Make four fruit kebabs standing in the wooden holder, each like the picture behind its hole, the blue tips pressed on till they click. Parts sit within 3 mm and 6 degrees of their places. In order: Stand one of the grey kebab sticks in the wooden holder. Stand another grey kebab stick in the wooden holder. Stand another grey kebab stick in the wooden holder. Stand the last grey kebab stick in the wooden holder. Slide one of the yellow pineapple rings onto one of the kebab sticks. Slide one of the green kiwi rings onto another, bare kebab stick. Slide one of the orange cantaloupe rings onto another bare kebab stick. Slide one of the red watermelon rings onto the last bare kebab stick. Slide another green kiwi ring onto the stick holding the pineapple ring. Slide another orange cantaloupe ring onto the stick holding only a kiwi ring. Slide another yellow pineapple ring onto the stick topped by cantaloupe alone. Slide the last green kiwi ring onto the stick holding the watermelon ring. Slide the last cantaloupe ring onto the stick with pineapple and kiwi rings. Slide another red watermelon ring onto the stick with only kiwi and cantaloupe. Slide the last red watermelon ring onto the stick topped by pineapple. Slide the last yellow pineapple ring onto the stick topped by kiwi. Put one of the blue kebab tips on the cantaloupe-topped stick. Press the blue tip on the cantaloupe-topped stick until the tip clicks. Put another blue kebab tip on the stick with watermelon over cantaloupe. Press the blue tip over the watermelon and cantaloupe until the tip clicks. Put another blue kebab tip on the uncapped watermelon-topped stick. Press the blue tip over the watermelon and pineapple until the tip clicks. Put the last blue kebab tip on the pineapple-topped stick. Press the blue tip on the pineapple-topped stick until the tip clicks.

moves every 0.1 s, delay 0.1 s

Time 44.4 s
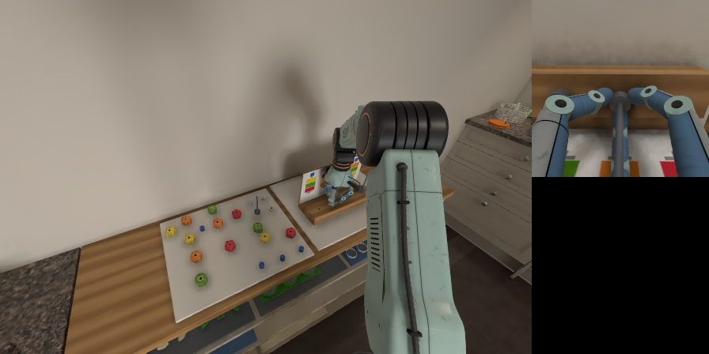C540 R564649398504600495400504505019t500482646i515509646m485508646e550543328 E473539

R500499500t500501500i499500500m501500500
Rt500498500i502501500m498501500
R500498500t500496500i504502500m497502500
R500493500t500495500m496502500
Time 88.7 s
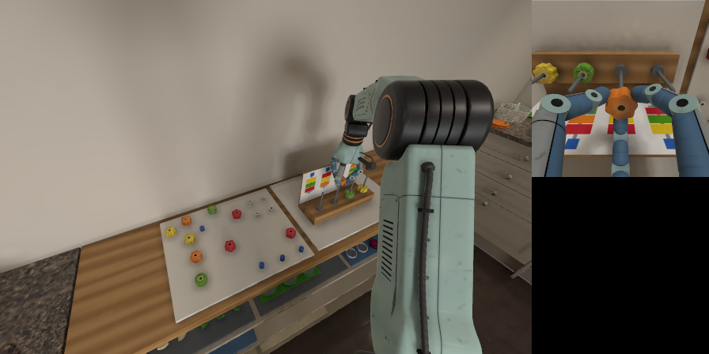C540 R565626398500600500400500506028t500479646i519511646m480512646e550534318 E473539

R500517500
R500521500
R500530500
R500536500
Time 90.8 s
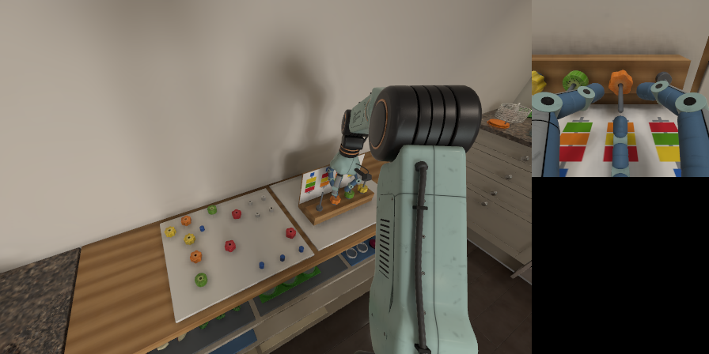C540 R564628397500600501400500506043t500471646i526514646m475515646e550533318 E473539

R478467486
R466480478
R460494474
R459505474
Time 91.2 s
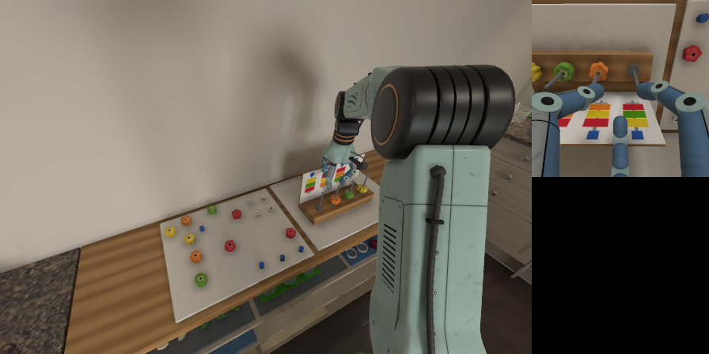C540 R551618389501600501400501506043t500471646i526514646m475515646e544526308 E473539

R460513474
R461517475
R463522476499500501500
R465527477
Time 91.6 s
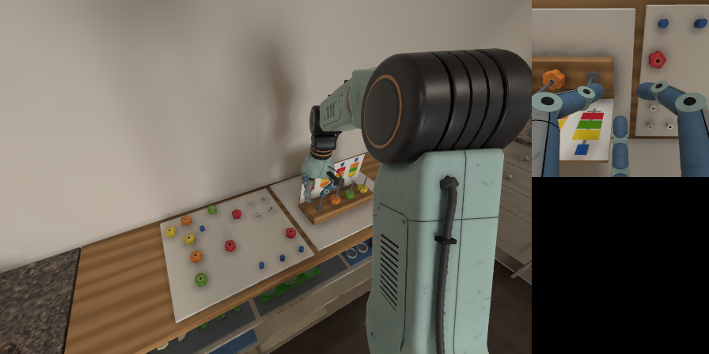C540 R534626378500600501400500506043t500471646i526514646m475515646e538522302 E473539

R469532480
R474536483
R482537488
R489535492
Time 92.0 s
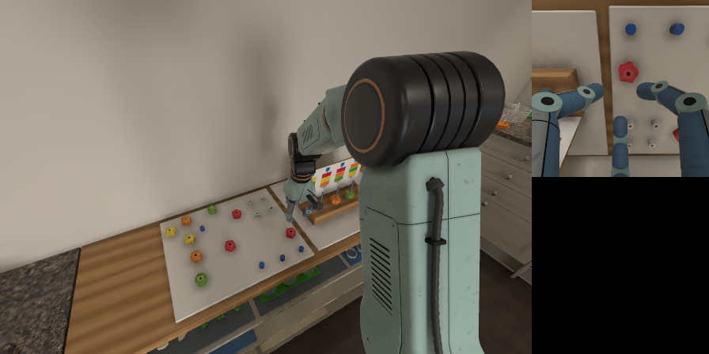C540 R522641371500600500400500506043t500471646i526514646m475515646e533524304 E473539

R494526496500500500500
R498516499
R500507499
hold
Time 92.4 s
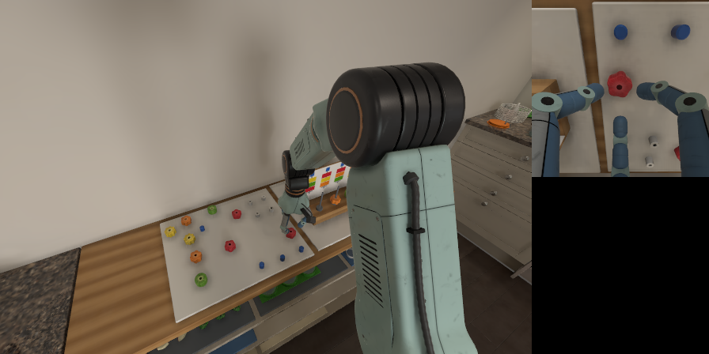C540 R521649370500600500400500506043t500471646i526514646m475515646e532527308 E473539

R500500500
hold
R500501501
R501506501
R501513501
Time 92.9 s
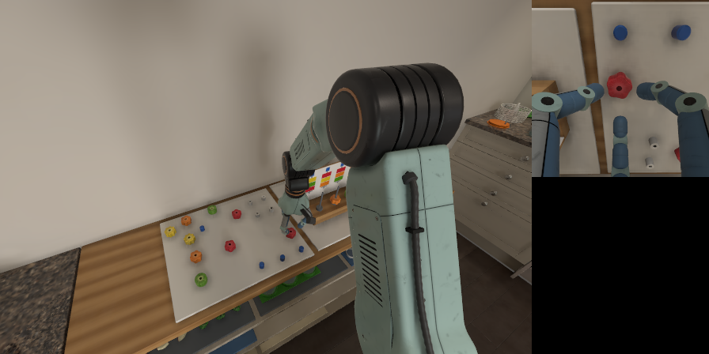C540 R521650370500600500400500506043t500471646i526514646m475515646e532527309 E473539

R501518500
R500520500
R500516500
R500512500
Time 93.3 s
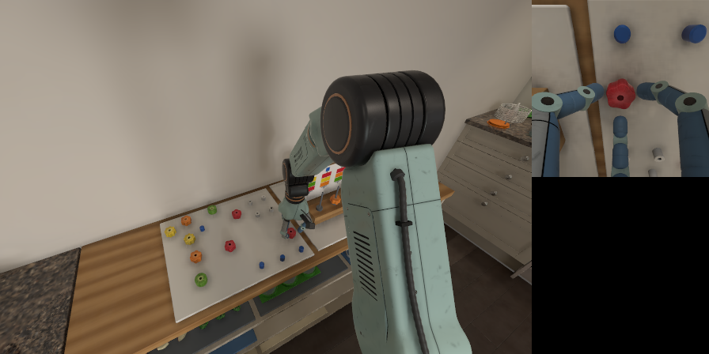C540 R521656370500600500400500506043t500471646i526514646m475515646e531530312 E473539

R500506500
hold
hold
Rt500504500i496498500m504498500
hold
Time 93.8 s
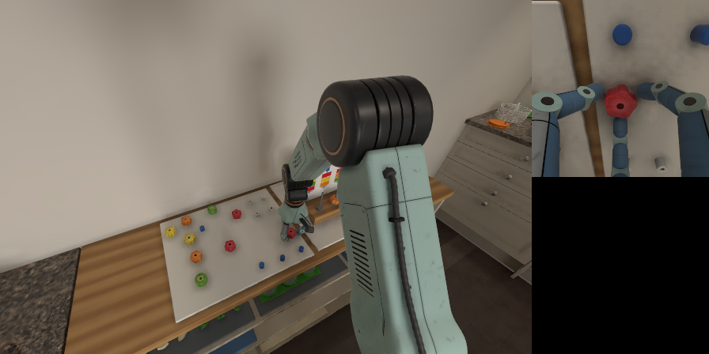C540 R521660370500600500400500506042t500471646i525514646m475515646e531532314 E473539

Rt500504500i496498500
Rt500504500i496498500m504498500
Rt500504500i496498500m504498500
Rt500502500i498499500m504498500
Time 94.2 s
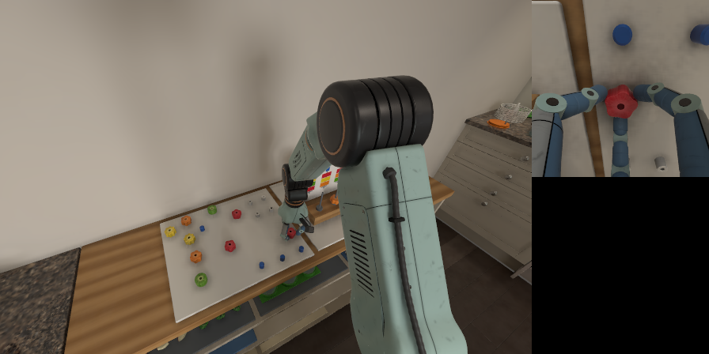C540 R521660370500600500400500506033t500476646i521512647m479512646e531531314 E473539

Ri498498499m501499499
Rt500505498i493496497m505497497
Rt500508497i490494495m509495496
hold
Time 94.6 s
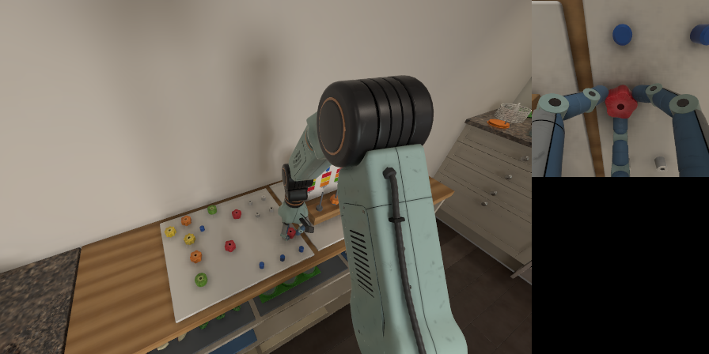C540 R521660370500600500400500506030t500477646i520512646m480511646e531531314 E473539

R500499500
R501493500
R503485502i492495497
R509473507
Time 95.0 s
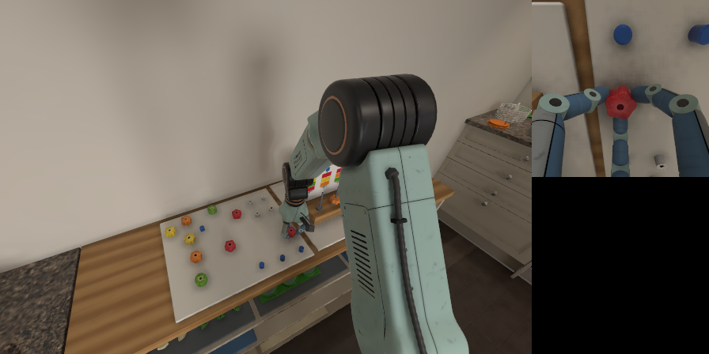C540 R521656370500600500400500506029t500478646i519511646m481511646e531530312 E473539

R515462512t500505498i494496498m506496498
R520459515
R523460517i493496497m506496497
R524462518t500506497i491495496m508495496
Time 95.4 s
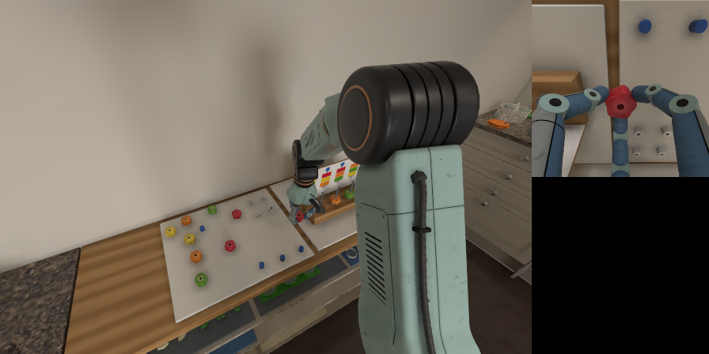C540 R530639376500600500400500506029t500477646i520511646m481511646e536526307 E473539

R525462519t500507497i490494496m509495496
R526463520i492495497m508496497
R527466520i491494496m509495496
R525470519t500508497i490494495
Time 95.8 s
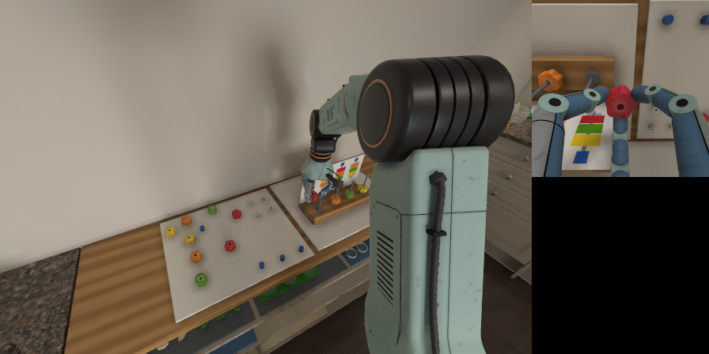C540 R541623385500600500400500506029t500478646i519511646m481511646e540525306 E473539

R522476517
R516486512t500506498i492495497m507496497
R510495507t500505498i494496497m506497497
R504500503
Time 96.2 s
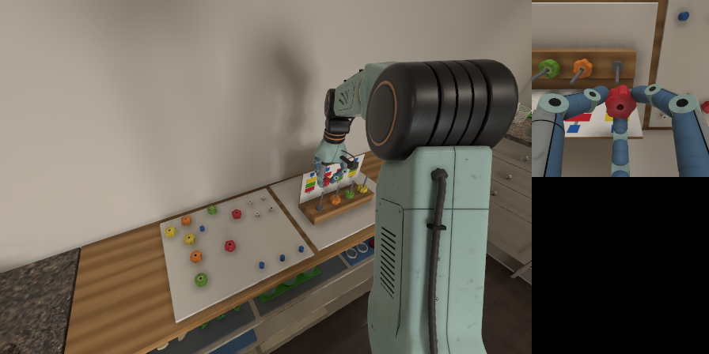C540 R548616390500600500400500506029t500477646i519511646m481511646e543526308 E473539

R501501501
Rm506496498
hold
R500501500
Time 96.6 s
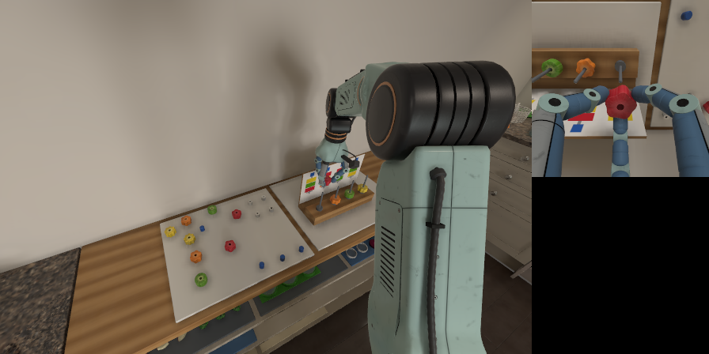C540 R549616390500600500400500506029t500477646i519511646m481511646e543526308 E473539

R500509500
R499517501
R499521501
R499521500
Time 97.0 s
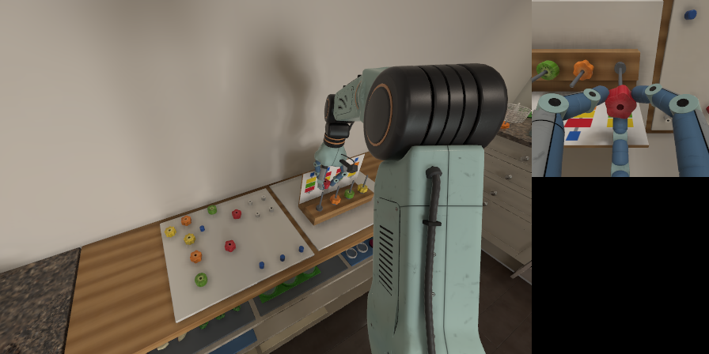C540 R549622390500600500400500506029t500477646i519511646m481511646e543528310 E473539

R500520499
R500518499
R500517500
R500521500
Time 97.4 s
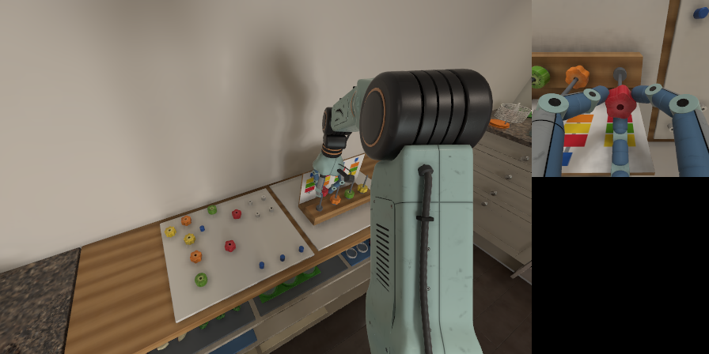C540 R548631390500600500400500506029t500477646i519511646m481511646e543530313 E473539

R500530500
R500536500
R500530500
R500520500
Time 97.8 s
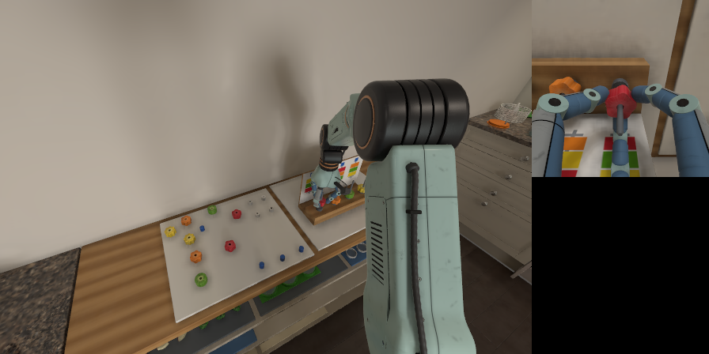C540 R549644390500600500400500506029t500477646i519511646m481511646e543534318 E473539

R500509499t500506498m507496497
hold
hold
Ri494496498m506496497
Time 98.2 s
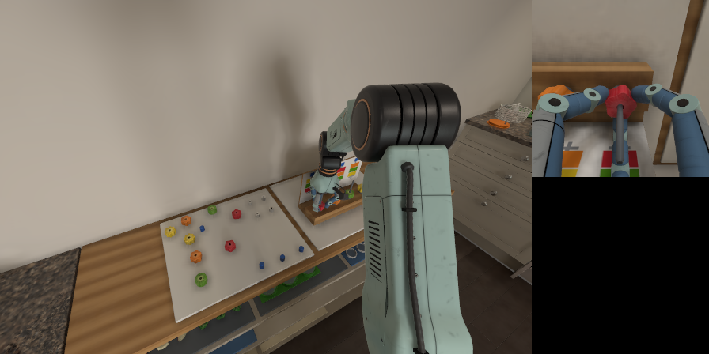C540 R549646390500600500400500506029t500477646i519511646m481511646e543535319 E473539

Rt500504498i496497498m505497498
Rt500501499i498499499m502499499
R500499500t500499500i501500500m499501500
Rt500497500i502502500m497502500
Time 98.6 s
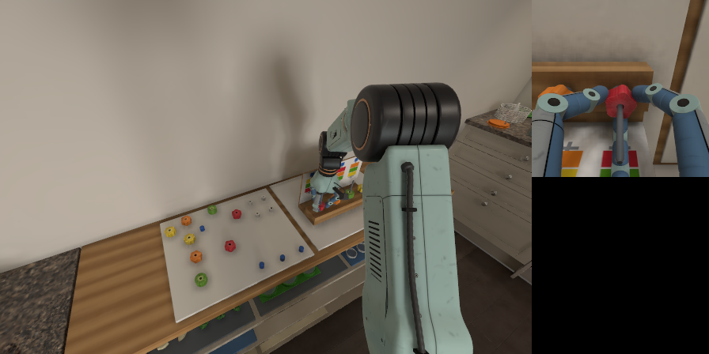C540 R549646390500600500400500506031t500476646i520511646m480511646e543535319 E473539

R500497501t500495500i504503500m496503500
R500492501t500494500i506503500m494503500
R499486498i505502500
R494478487
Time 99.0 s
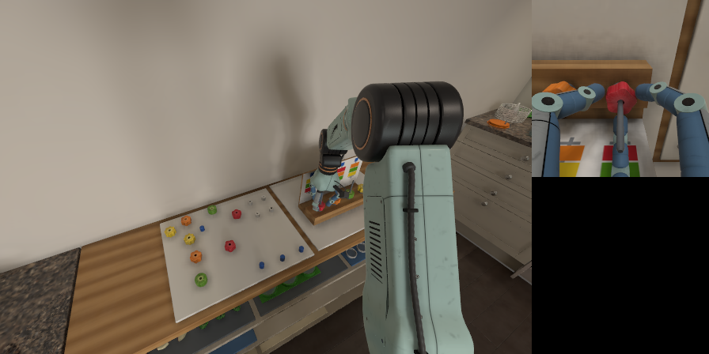C540 R548643390500600500400500506043t500470646i526514646m475515646e543533318 E473539

R487474475i501501500
R480480465
R474491458
R470497457
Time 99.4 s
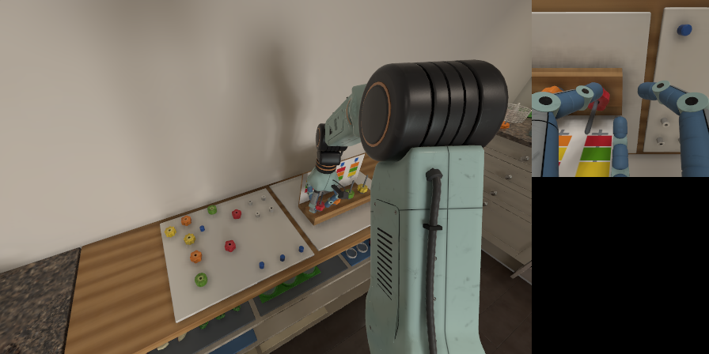C540 R540635376500600501400500506045t500469646i527515646m473515646e540524304 E473539

R468500459
R466501460
R465502462
R462504463
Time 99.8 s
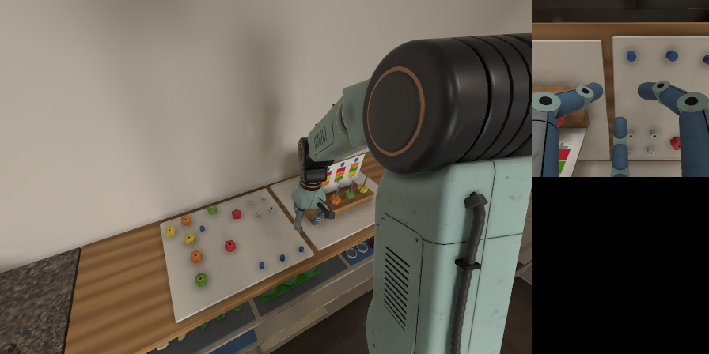C540 R525636358501600501400501506045t500469646i527515646m473515646e535518292 E473539

R461504466
R458505468
R457506470
R456506472
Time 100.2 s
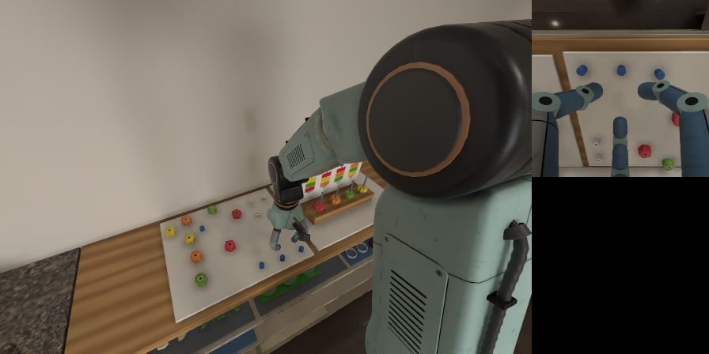C540 R507638344501600501400501506045t500469646i527515646m473515646e531516285 E473539

R454506475
R453507478
R451508480
R450508483
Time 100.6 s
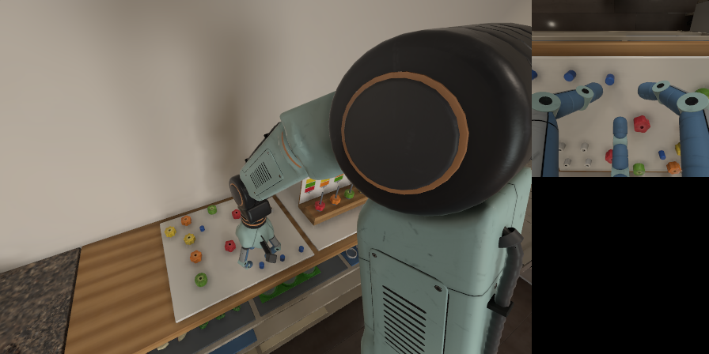C540 R487641334501600501400501506045t500469646i527515646m473515646e524517285 E473539

R449509486
R449510489
R449510492
R453510496
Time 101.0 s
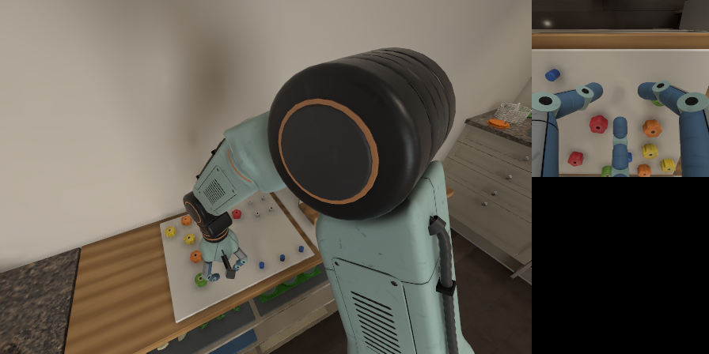C540 R465645329500600500400500506045t500469646i527515646m473515646e513522288 E473539

R460511499
R473510501
R485508501
R494504500
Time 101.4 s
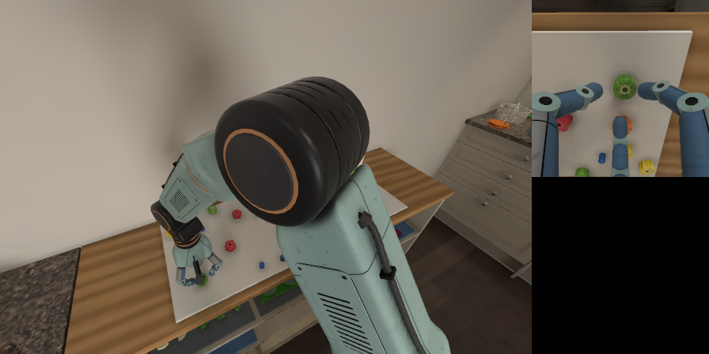C540 R452649328500600500400500506045t500469646i527515646m473515646e504527291 E473539

hold
R500500501500500500500
hold
hold
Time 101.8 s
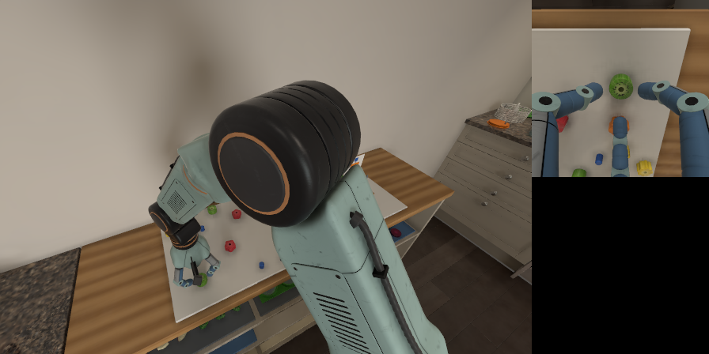C540 R452649328500600500400500506045t500469646i527515646m473515646e504527292 E473539

R499507501
R498514502t500503499i496497499m504498499
R498519502t500499500i501500500m500501500
R500520501t500503499i496498499m504498499
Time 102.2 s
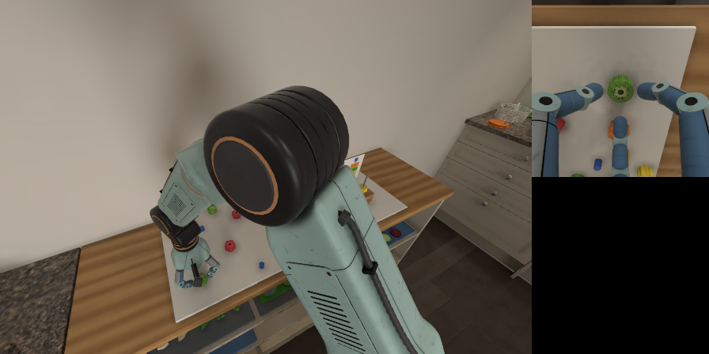C540 R451653329500600500400500506042t500471646i525514646m475514646e502529293 E473539

R501516500t500498501i501501501m499501501
R500511499t500502500i496498500m503498500
R500506499t500505499i493496498m507496498
Rt500500501i501501500m499500500
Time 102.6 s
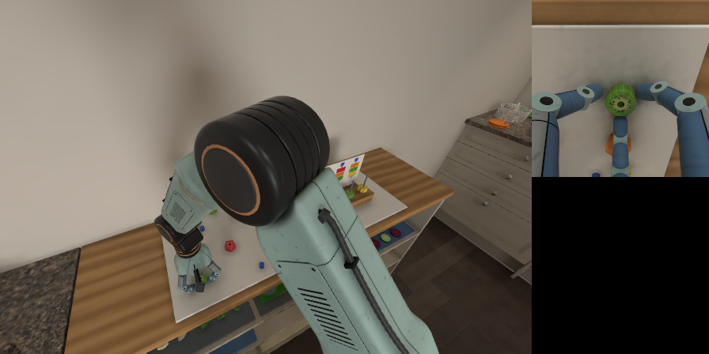C540 R451660329500600500400500506037t500472646i522513646m478513646e498532296 E473539

Rt500498501
hold
Rt500505500i497498501m502499501
Rt500505500i497498501
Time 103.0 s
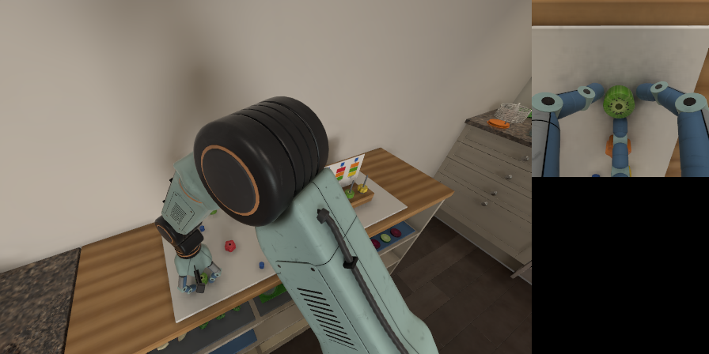C540 R451660329500600500400500506041t500472647i524514646m476514646e498532296 E473539

Rt500505500i496498500
Rt500505500i495497500m504498500
Rt500505500i495497500m504498500
Rt500501500i499499500m501500500
Rt500503498i495497497m505497497
Rt500507496i491495495m509495495
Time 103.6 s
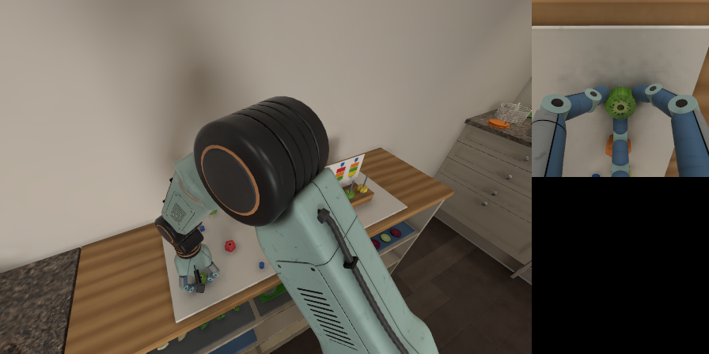C540 R451659329500600500400500506032t500477647i521512647m479512647e498532296 E473539

R500499500t500509496i488493494m511493495
R501493501i489494495
R504485503m510494496
R516475510m510495496
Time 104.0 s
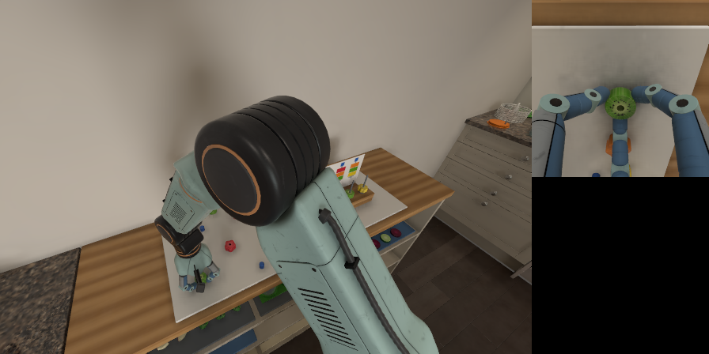C540 R452657329500600500400500506028t500478646i519511646m480511646e501531295 E473539

R528469516
R537471521
R540476524
R541480525
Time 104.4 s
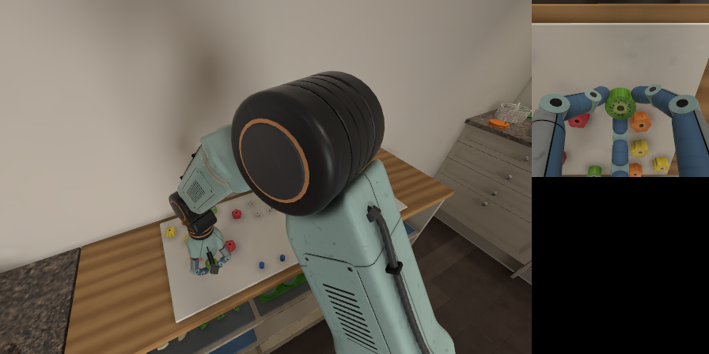C540 R465645337499600500400499506028t500478646i519512646m480511646e513524293 E473539

R542482525
R543483526
R544485526
R544486526
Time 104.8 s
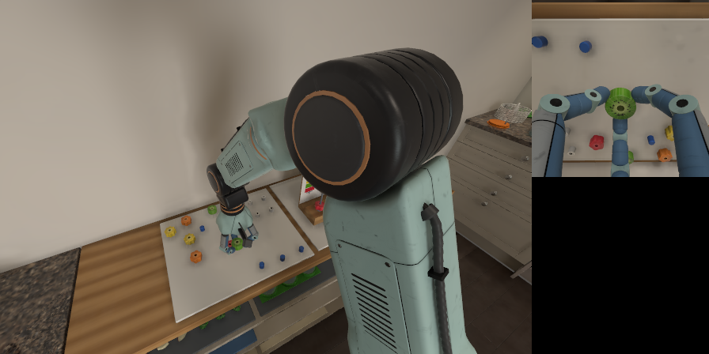C540 R483637348500600500400500506028t500478646i519512646m480511646e523520292 E473539

R543487526i491493496
R544487527
R544488527
R544489526
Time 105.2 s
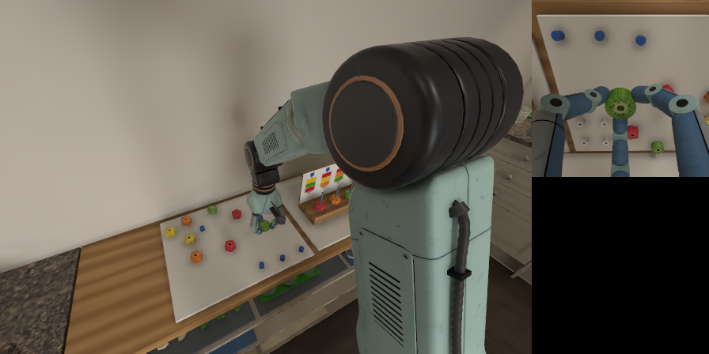C540 R503632359500600500400500506028t500478646i519511646m481511646e530519293 E473539

R544490526
R544490526
R544490527500500500500
R545490527
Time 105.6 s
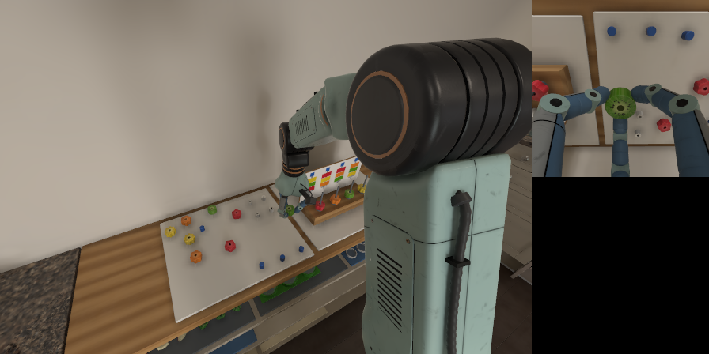C540 R522627371500600500400500506028t500478646i519511646m481511646e535521298 E473539

R544491526
R545491527
R544492527
R544492526
